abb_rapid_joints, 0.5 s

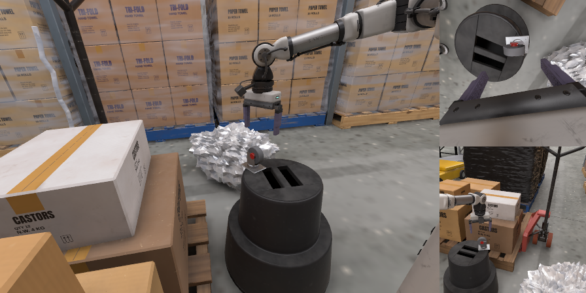R joints 36 99 -101 114 -86 76 -49, 662 152 559, 0 0 -100, 81 58 0, 110. Torso joints 333. Camera 35 356 798, 90 -9 -43, -12 -99 -6
MoveAbsJ [36.2,99.2,-100.9,114.3,-85.7,76.2,-49.0], vmax, fine, tool0;
g_MoveTo 110.0;
Set_torso [332.8];

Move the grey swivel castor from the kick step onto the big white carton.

MoveAbsJ [32.2,94.6,-107.5,111.9,-92.6,71.6,-36.1], vmax, fine, tool0;
